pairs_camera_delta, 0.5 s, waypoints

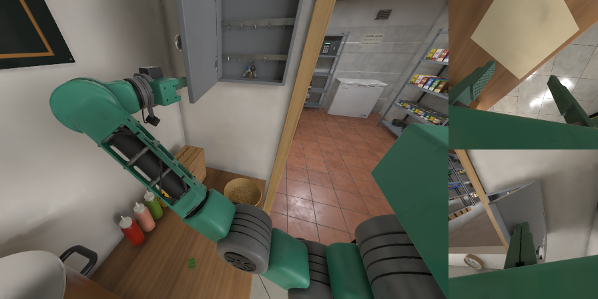R -104 -195 425, 51 -50 70, -86 -29 42, 0. L -32 545 305, 0 82 58, 97 -13 18, 104. Base. Head -70 35. Camera 713, 0 -81 -58

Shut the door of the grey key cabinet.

R: position x=+112 y=-3 z=+4 rotation rx=+0.0 ry=-4.1 rz=-2.9 grip=+1 | L: position x=+0 y=+0 z=+0 | base forward=+0 left=+0 turn_left=+0.0 | head pan=+0.1 tilt=+0.0
